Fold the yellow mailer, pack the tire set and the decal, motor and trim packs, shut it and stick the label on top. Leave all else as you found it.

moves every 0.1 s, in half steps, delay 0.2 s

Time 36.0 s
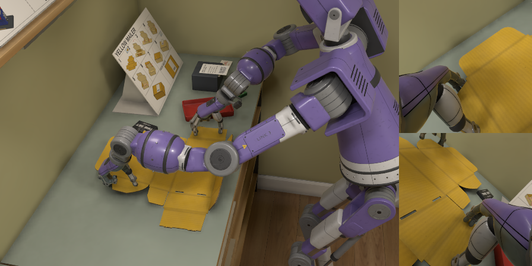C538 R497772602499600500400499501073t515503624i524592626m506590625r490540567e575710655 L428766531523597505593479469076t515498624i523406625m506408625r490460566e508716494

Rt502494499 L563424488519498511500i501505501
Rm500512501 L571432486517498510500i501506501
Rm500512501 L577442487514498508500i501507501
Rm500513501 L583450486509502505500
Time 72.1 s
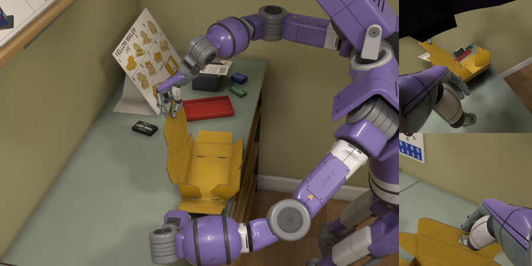C538 R469715550500596473403506523000t515541624i524552625m506553625r490544556e551670607 L478760469504595531490531406038t515480624i524427626m506427625r490460566e541712438

R496510502501504498500 L486500501500502500500 B498492508
L491500499 B499494505
R500508500
L497502501498502499500
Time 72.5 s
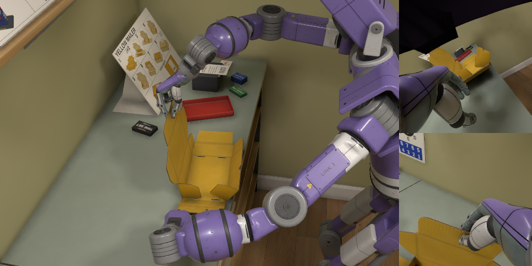C538 R469715550500596473403507522000t515541624i524552625m506553625r490544556e550670608 L478760469504595531490531406038t515480624i524427626m506427625r490460566e539709445

L498502499
hold
hold
hold
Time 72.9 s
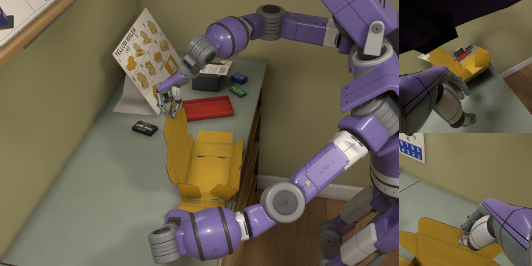C538 R469715550500596473403507522000t515541624i524552625m506553625r490544556e550670608 L478760469504595531490531406038t515480624i524427626m506427625r490460566e538708447

hold
R510502499500494500500 L522510510503494499500t500503500i500497500m500496500
R520504498500490500500 L546518520506490501500t500509500i500491500m500491500
R527506497500488500500 L560522524509488501500t500514500i500486500m500486500
R527508497501488498500 L558516527509488501500t500515500i500485500m500485500
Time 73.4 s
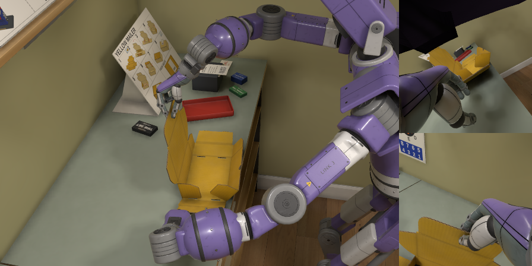C538 R469715550501596473402506521000t515541624i524552625m506553625r490544556e550670609 L479760470503595531491531405039t515480624i524426626m506426626r490460566e541710445

R515510497501490498500 L543502534507492500500
L531484539505494499500
R501512498 L518470545
R501512498499500497500 L510458546m500498500
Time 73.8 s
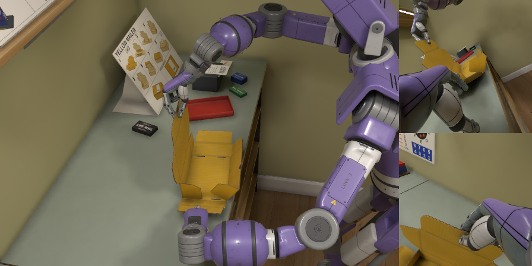C538 R474714550502596474401506513000t515540624i524552625m506553625r490544556e552670613 L490763475500593536498536407071t515496625i524410626m506411626r490460566e558719434

L508456546500498500500
L508458546496496500500m500499499
L507458548493492500500
L508462549493490500500e504486486
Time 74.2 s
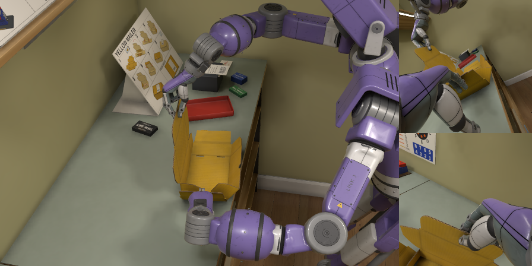C538 R474714550502596473401506513000t515540624i524553625m506553625r490544556e552671613 L493756484500593537500537407075t515498624i524409626m506408626r490460566e561719432

L511470553495484497500
L514478559497478494500
L519490562498472492500
L521498563503466490500m500499501
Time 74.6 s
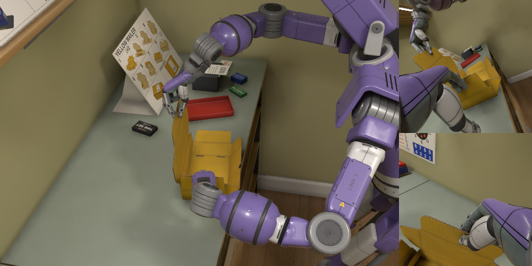C538 R474714550502596473401506513000t515540624i524552625m506553625r490544556e552671613 L495748494498595531506532405075t515498624i524409626m506408625r490460566e562717429

L527512553508458491500
L535524544512450491500i500499499m500501500
L539528532516448493500m500501500
L540526523516452496500i501498499
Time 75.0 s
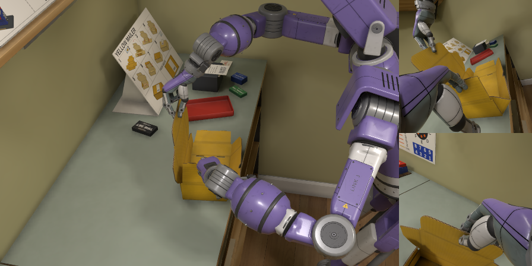C538 R474714550502596473401506513000t515540624i524552625m506553625r490544556e552671613 L500746507497595531529530409075t515498624i524409626m506407625r490460566e567718428

Rt503523490m499490495 L525516512511470497500
L510508506
L499504502500498500500
Li502499501
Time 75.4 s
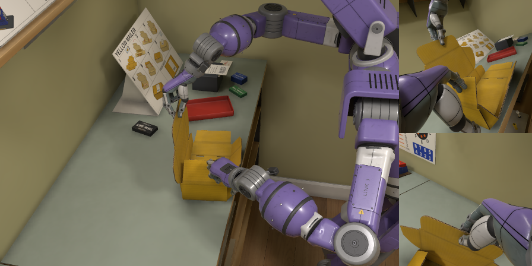C538 R474714550502596473401506513000t515540624i524553625m506553625r490544556e552671613 L508751513489592538561537430075t515498624i523408625m506408625r490460566e579722425

hold
hold
hold
L515512511507482508500
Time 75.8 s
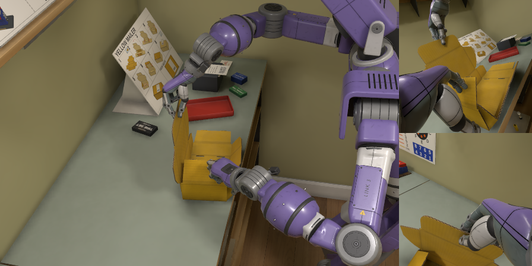C538 R474714550502596473401506513000t515540624i524553625m505553625r490544556e552671613 L508751513488591539561537430075t515498624i524408625m506408625r490460566e579722425

R504512498 L532522521514464515500
R513512498501500503500 L541524524518454520500
R523510497503498506500 L537522524515452518500i500501500
R528512496504498509500 L525522529506450513500i500502500
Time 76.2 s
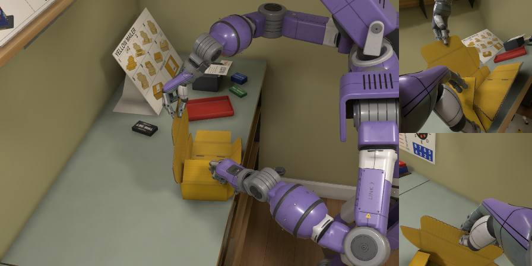C538 R474714550502596473401506513000t515540624i524553625m505553625r490544556e552671613 L510753515479588541567544440076t515498624i524407626m506408625r490460566e589729429

R525512496502498508500 L510520531498450503500i500503500
R517512498500498504500 L490514524491460495500i500504500e544542639
L476508518488476488500e482526578
L463502511490488485500e444518525
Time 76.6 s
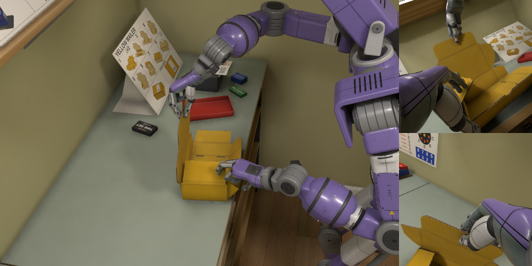C538 R479714549496597474401499512000t515540624i524553625m505553625r490544556e554671617 L515757521456583536578554470076t515498624i524407625m506408625r490460566e617746459

R498510499 L461500507493496484500e424512495
L460498505493500484500e416506481
L461500503491500483500e421504493
L465502508486502476500t499499500
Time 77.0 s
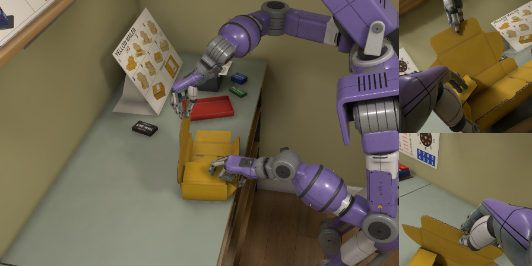C538 R479714549495596474401498512000t515540624i524553625m505553625r490544556e554671618 L509757523460588525586545476076t515499624i524409625m506408625r490460566e609750467

L474508513478504466500t499498500
L483508513473506459500
L488506512473506454500t499497500i500499500
L492504509474506450500t499496500e389476535
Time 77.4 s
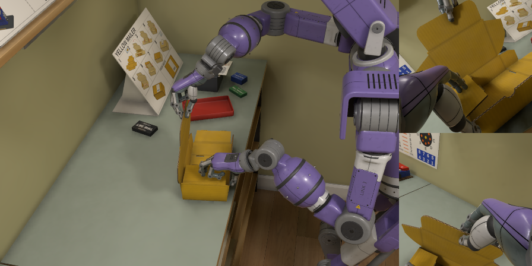C538 R479714549495596474401498512000t515540624i524553625m505553625r490544556e554671618 L503758524477596516592527471076t515500624i524409625m506408625r490460566e591751469

L497504510476506454500e397466518
L498502503485504470500e434474506
L498502499494502487500
Lt501501500
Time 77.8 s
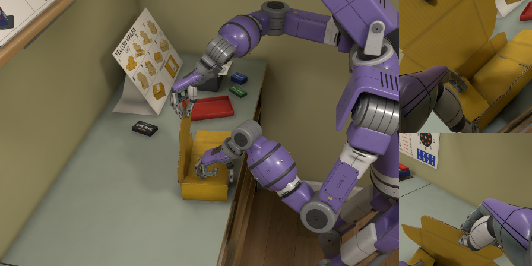C538 R479714549495596474401498512000t515540624i524553625m505553625r490544556e554671618 L503758526508600498594491466075t514498624i524409625m506407625r490460566e569746475

hold
L498504499499504497500t501496500i500503500m500504500
L492500493495524488500t500490500i500509500m500509500
L485496486492546482500t500487500i500513500m500512500
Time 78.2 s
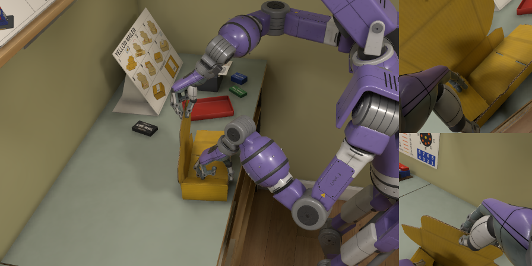C538 R479714549495596474401498512000t515540624i524553625m505553625r490544556e554671618 L503758526513599495593486465075t515497624i524409625m507406625r490460566e565745476

L480494483490562482500t500488500i500512500m499512500
L480498483491572488500t500491500i500505500m499512500
L481502484497574494500t500498500i500505500m499510500
L482504483503576499500t500498500i500504500m499505500
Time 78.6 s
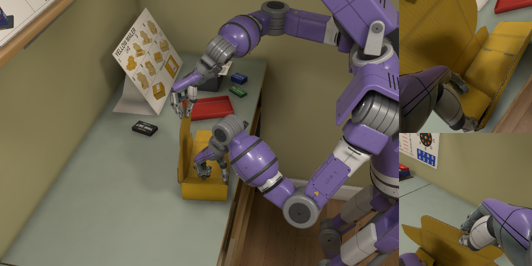C538 R479714549495596474401498512000t515540624i524553625m505553625r490544556e554671618 L501757523520597484577475441051t515485624i524421625m507416625r490460566e557740474

L482508483515576506500m499505500
L481514484526576511500t500497500i500501500m499501500r500500499
L480518486539572509500t501490498i499505499m499504499r500500498
L482518487544562505500t501481496i499509498m499507499r500500497e503498488
